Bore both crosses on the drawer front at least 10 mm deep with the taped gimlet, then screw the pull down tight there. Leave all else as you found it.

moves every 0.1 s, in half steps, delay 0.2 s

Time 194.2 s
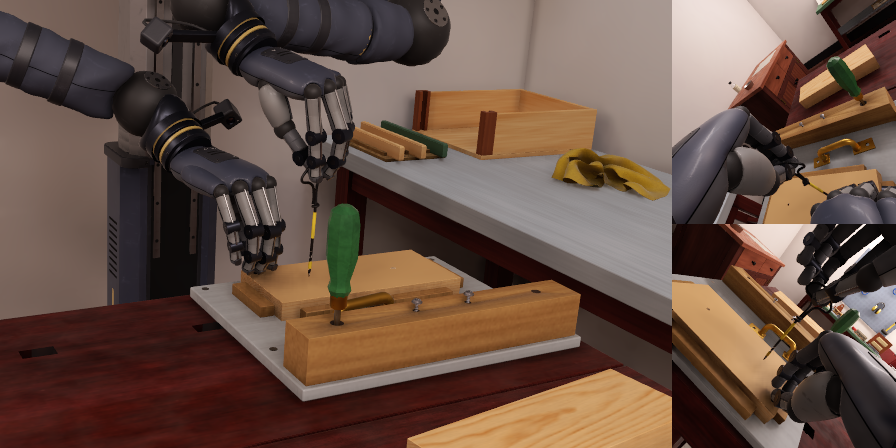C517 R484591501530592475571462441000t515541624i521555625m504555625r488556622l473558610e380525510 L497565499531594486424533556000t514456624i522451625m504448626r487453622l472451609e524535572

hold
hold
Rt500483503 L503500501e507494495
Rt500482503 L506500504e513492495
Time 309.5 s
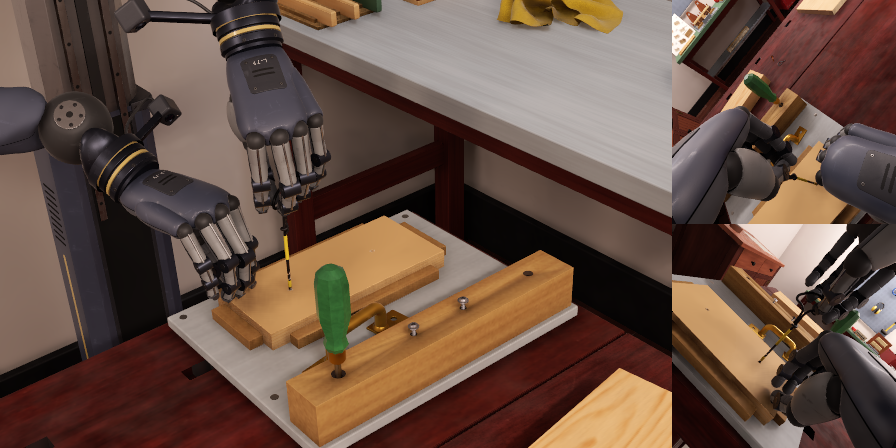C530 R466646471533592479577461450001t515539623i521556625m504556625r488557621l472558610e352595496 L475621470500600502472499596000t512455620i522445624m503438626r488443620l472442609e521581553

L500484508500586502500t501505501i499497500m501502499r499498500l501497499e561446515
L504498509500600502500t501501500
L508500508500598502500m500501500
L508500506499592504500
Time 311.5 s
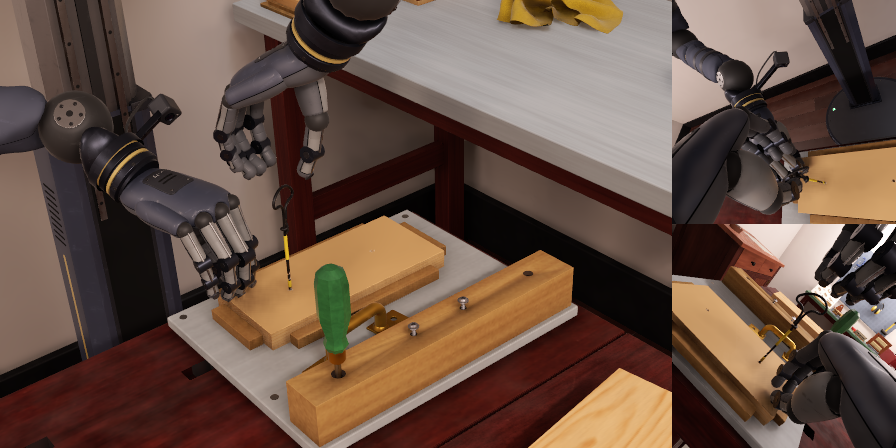C530 R465646471533592479577461450001t515539624i521556625m504556625r488557621l472558610e352595496 L480615473500600500588500452029t515475624i521431625m504431625r487431621l473429609e522555531

L504540501t500496500i500504500m500505500l500505500
L500528500500498500500t500496500i500505500m500505500r500505500l500505500
L500516498t500497500i500505500m500505500r500505500l500505500
L499508496500498500500m500505500r500505500l500505500
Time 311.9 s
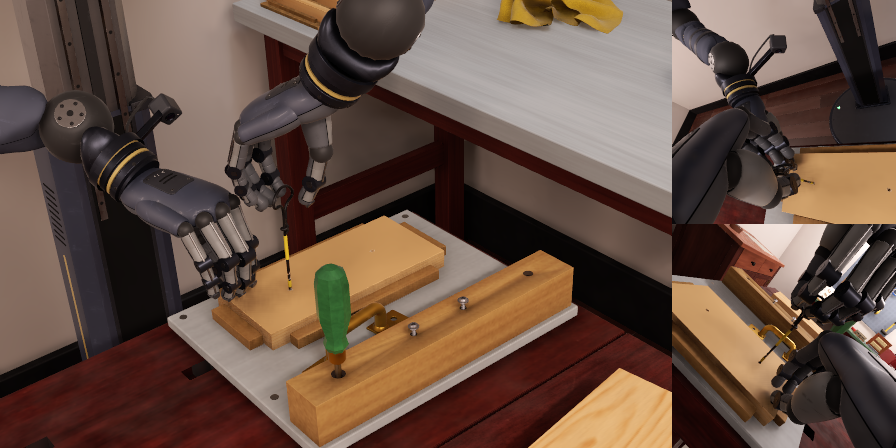C530 R466646471533592479577461450001t515539624i521556625m504556625r488557621l472558610e352595496 L481624475499600503592502461018t515469624i521437625m504436625r487436621l472434609e522560533

L500502498500496500500t500497500i500505500m500505500r500505500l500505500
L500500500500496500500t500496500i500505500m500505500r500505500l500505500
L500500500500496500500i500505500m500505500r500505500l500505500
L500502498500496500500t500496500i500506500m500505500r500505500l500505500
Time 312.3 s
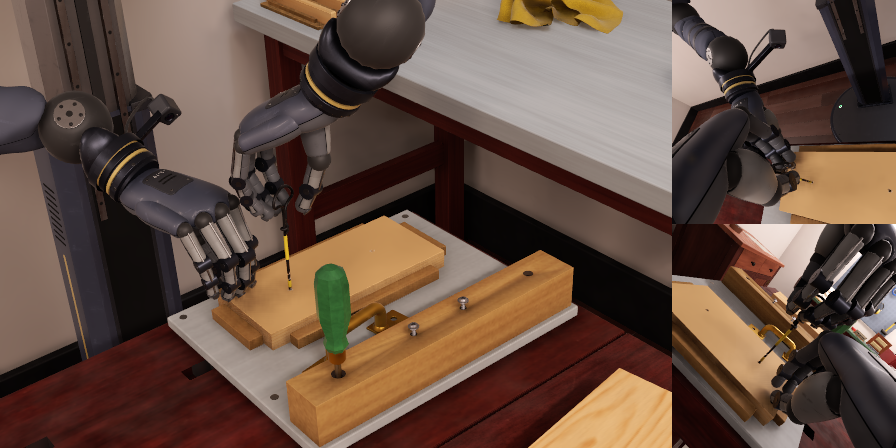C530 R466646471533592479577461450001t515539624i521556625m504556625r488557621l472558610e352595496 L480625474499600503593502463008t515466624i521443625m504442625r487442621l472440609e521561534

L498506498500488500500t500496500m500505500r500505500l500504500
L494508499500452498500t500496500m500500499
L490506500501414496500t500496500m500499499e556516567
L488502501500400498500t501492497i500505498m500504498r500504500l500505500e560512575
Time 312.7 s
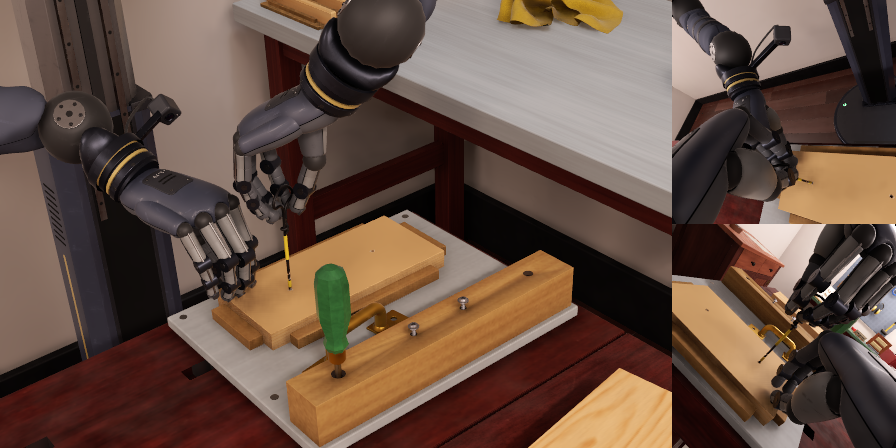C530 R465646471533592479577461450001t515539624i521556625m504556625r488557621l472558610e352595496 L480626474499600502596502471000t515462624i521449626m504447626r487448622l472446609e522562535

L485500499500400500500t503476489i499514494m501509497
L483502498500406500500t506464479i498521489m501514494e532514558
L486500493500414498500t506462476i496522488m501514493l501501500e518516545
L490498490500418498500t507466478e506520534
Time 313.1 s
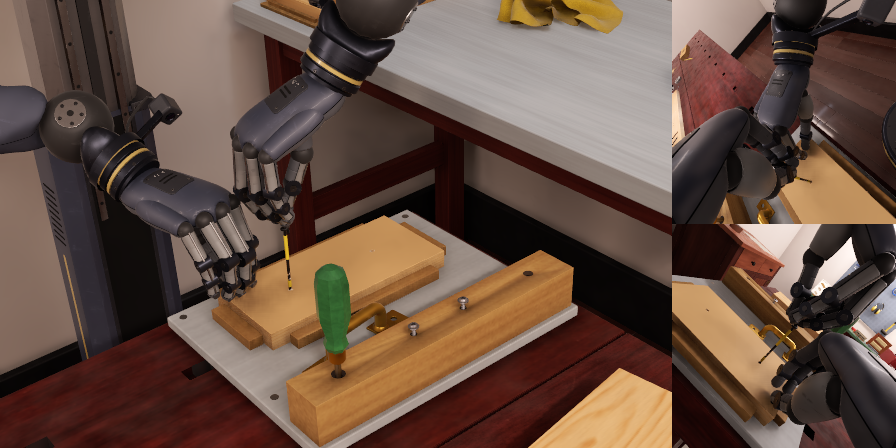C530 R466646471533592479577461450001t515539624i521556625m504556625r488557621l472558610e352595495 L477626475499600502591500542000t514457623i523451625m504447626r487452622l472451609e533565549

L495498487500418498500t508469480m503513493e494528526
L497498488500416498500t508473483
L499498486499410496500i497518490
Rt498482502 L500498484499400496500
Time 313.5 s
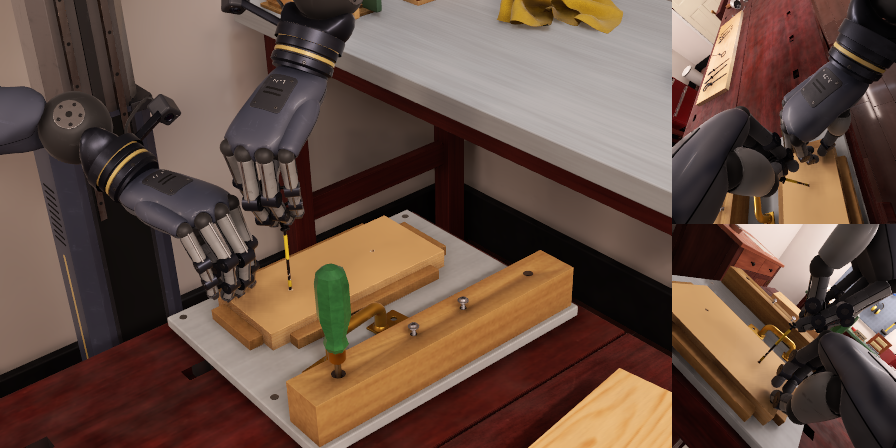C530 R465646471533592479577461450001t515539624i521556625m504556625r488557621l472558610e352594496 L474627473499600502551499586000t512448619i521456623m501448625r487453622l473451609e534569557

L504498483499392496500
L507498484499388496500m504514493
L508498488499414496500t504486493i498509496m503507497
Rt497483504 Lt499500500i500501500m499500500
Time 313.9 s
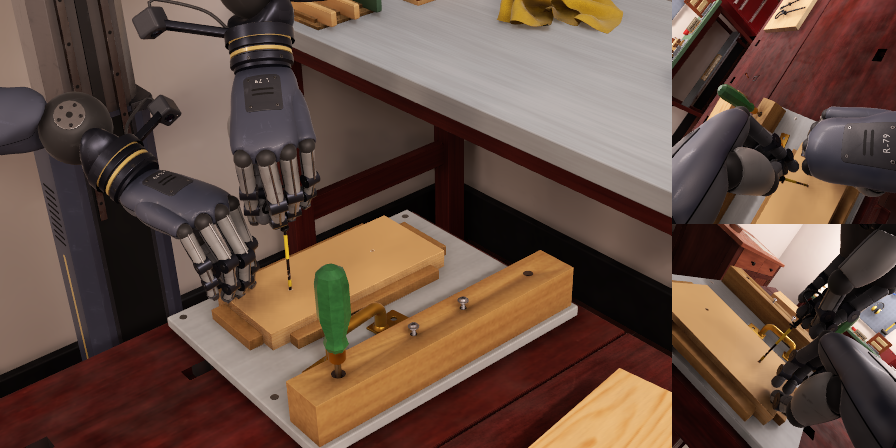C530 R466646471533592479577461450002t516539623i521556625m504556625r488557621l472558610e352594496 L474627469498600501480499598000t512448619i521456623m501447626r487452622l473451609e523582557

L502494502500498498500t499501500i499499500m498499500r500498500l500498500
L503490503500510498500t499502499i498498499m499497499r500497500l500497500
L501482504502520498500t500503500i500495501m499497499r500495500l500495500e526484498
L499470506502536500500t502509501i501489500m500492499r500489500l500488500
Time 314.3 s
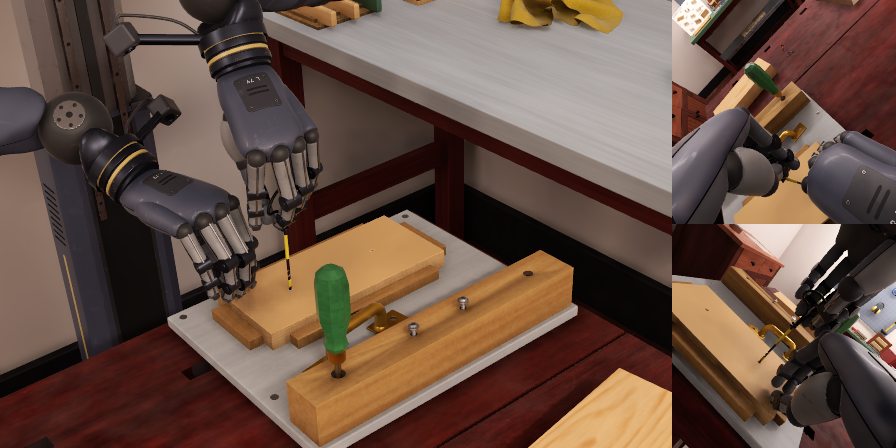C530 R466646471533592479577461450002t515539623i521556625m504556625r488557621l472558610e352595496 L474626469499600500456500590000t511451620i522454624m501445627r487451622l473450609e513587555

Rt498483503 L499460506500546500500t503522504i501479502m501486498r501478499l500482500
L499454506500546500500t504527504i500477501m502483498r500477500l500480500
L500462508502562500500t502511503i499492501m503498500r501495500l500494500
L501482512502588502500t501505501i499496500m502502500r500501500l500497500
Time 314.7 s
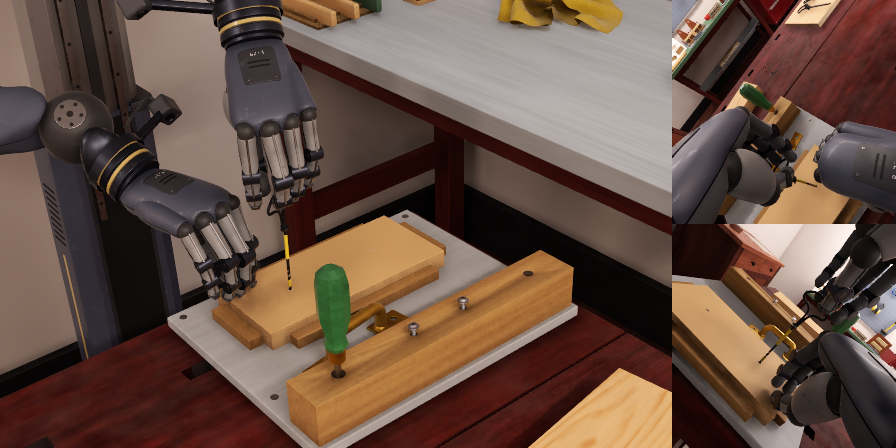C530 R466646471533592479577461450001t515539624i521556625m504556625r488557621l472558610e352595496 L474619470500600500481500598014t513465623i523439625m501432625r487434622l472435609e521583555

Rt499483504 L503498514500602502500i499500500
L509502512500600502500t501502500m501501500
L510500510500594502500m501500500
L512500506500590502500e521448475
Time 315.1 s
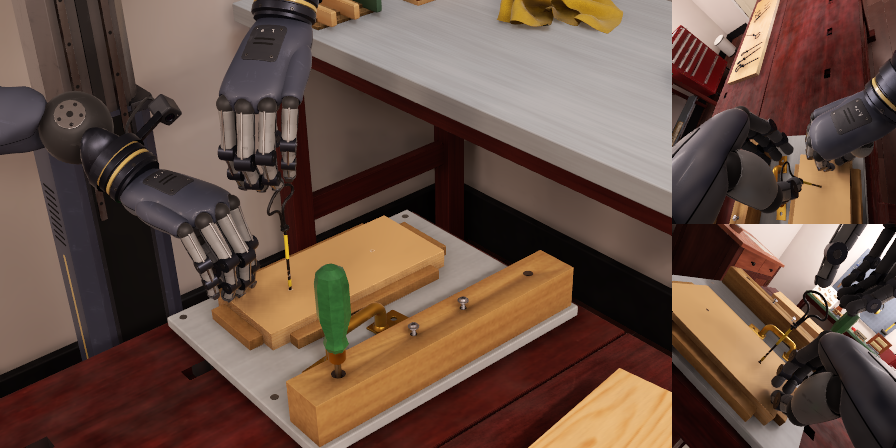C530 R466646471533592479577461450001t515539624i521556625m504556625r488557621l472558610e352595496 L474615473501600500544499590028t514474624i521432625m503431625r487431622l472429609e533572557

L511502504500588502500e502462465
Rt499483503 L513502503500590502500
L513502503500598502500
L514500499500606500500
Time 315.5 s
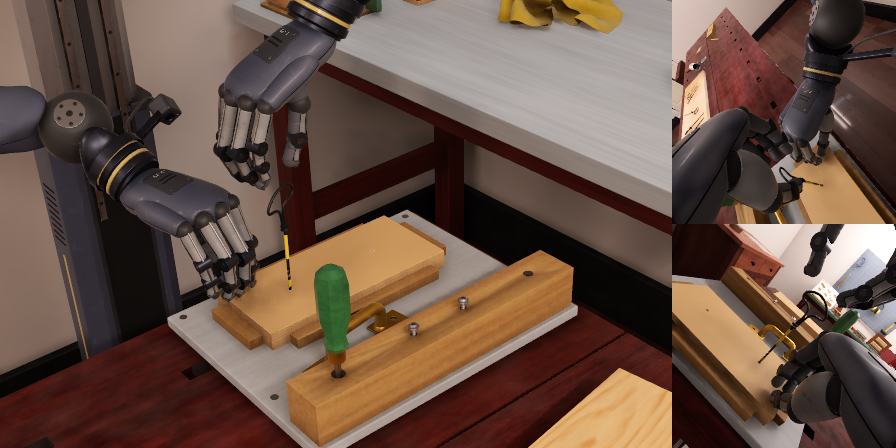C530 R466646471533592479577461450001t515539624i521556625m504556625r488557621l472558610e352595496 L477615475501600500590499543029t515475624i521432625m504431625r487431622l472429609e537562553

L515500495500612500500e445466412
L517502492500612500500e434462408
L513500493502574500500e450474442
L503500497502530500500
